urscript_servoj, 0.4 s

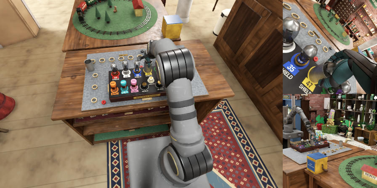R joints -10 39 -12 86 16 19 -11, 629 15 130, 0 -2 -100, 100 0 0, 55, tips 12 5 104, 18 72 105, 3 73 105. Torso joints 520. Base. Head -9 56. Camera 10 148 725, 55 -8 -83, -15 -99 0
servoj([-0.1728, 0.6861, -0.2174, 1.5074, 0.2836, 0.3239, -0.1976])
rq_move(81)
set_thumb([0.012, 0.005, 0.104])
set_index([0.018, 0.072, 0.105])
set_middle([0.003, 0.073, 0.105])
set_torso([0.520])
set_base([0.000, 0.000, 0.0000])
set_head([-0.1502, 0.9803])

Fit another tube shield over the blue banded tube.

servoj([-0.1177, 0.6083, -0.2330, 1.3972, 0.2719, 0.5129, -0.2305])
rq_move(60)
set_thumb([0.012, 0.001, 0.104])
set_index([0.018, 0.077, 0.105])
set_middle([0.003, 0.077, 0.105])
set_base([0.000, 0.000, -0.0001])
